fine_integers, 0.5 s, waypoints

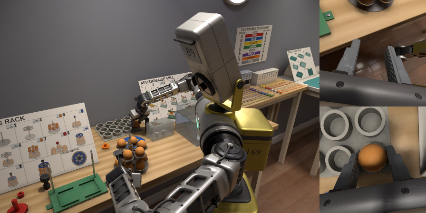R 425 -514 923, 31 -35 -88, -74 -67 0, 43. L 358 65 988, 2 -72 -69, -100 -3 0, 40. Base. Camera 198 770 1617, 6 -91 -41, -100 -7 0
42489,-51448,92326,26253,-11650,6525,4307,35774,6539,98775,17775,-17175,7571,4038,0,0,0

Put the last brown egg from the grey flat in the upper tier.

42520,-51314,96031,26251,-11643,6521,3617,35772,6537,98776,17774,-17176,7571,4038,1,-4,-1
